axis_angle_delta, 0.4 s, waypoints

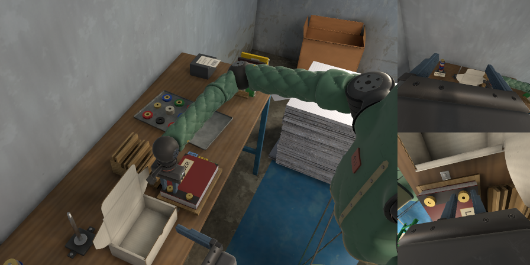R 707 -170 64, 0 0 -100, 94 -33 0, 33. L 629 323 506, 88 -48 -7, -47 -88 12, 110. Base. Camera 543 626 1116, 5 -72 -69, -100 -6 -1

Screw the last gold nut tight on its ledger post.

right position: 0.0 0.0 0.0; rotation: 0.00 0.01 1.00 10.1; gripper: 3.3
left position: 0.0 -0.1 0.0
base: 0.0 0.0 0.0
